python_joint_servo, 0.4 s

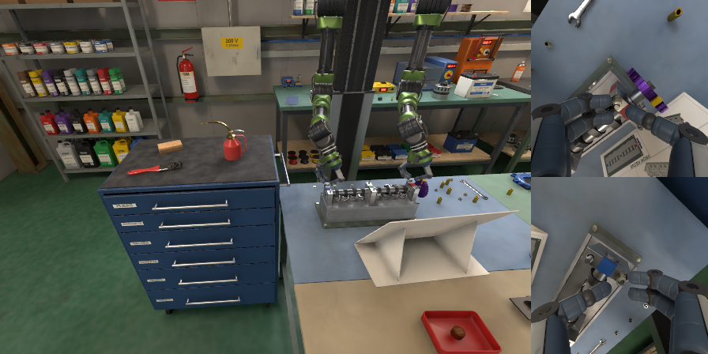R joints 15 -2 89 37 -65 115, 489 -265 165, 2 1 -100, -76 -65 -2, 19, tips 0 -18 130, 12 19 131, -12 17 131. L joints -25 2 84 -39 -72 -106, 490 105 164, 1 1 -100, 75 66 1, 14, tips 0 16 128, 12 -17 131, -12 -13 129. Torso joints 841. Base. Camera 1371 -577 802, -83 4 -56, 6 100 -2
right.servo_j([0.259, -0.042, 1.549, 0.639, -1.133, 2.006])
right.gripper.move(0.019)
right.move_thumb(0.000, -0.018, 0.130)
right.move_index(0.012, 0.019, 0.131)
right.move_middle(-0.012, 0.017, 0.131)
left.servo_j([-0.433, 0.036, 1.463, -0.680, -1.249, -1.843])
left.gripper.move(0.014)
left.move_thumb(0.000, 0.016, 0.128)
left.move_index(0.012, -0.017, 0.131)
left.move_middle(-0.012, -0.013, 0.129)
torso.move(0.841)
base.move(0.000, 0.000, 0.000)

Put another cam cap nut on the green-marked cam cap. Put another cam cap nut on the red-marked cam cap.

right.servo_j([0.253, -0.036, 1.555, 0.619, -1.147, 2.027])
right.move_thumb(0.000, -0.019, 0.130)
right.move_index(0.012, 0.017, 0.130)
left.servo_j([-0.423, 0.038, 1.472, -0.656, -1.256, -1.865])
left.gripper.move(0.017)
left.move_thumb(0.000, 0.017, 0.129)
left.move_index(0.012, -0.018, 0.131)
left.move_middle(-0.012, -0.016, 0.130)
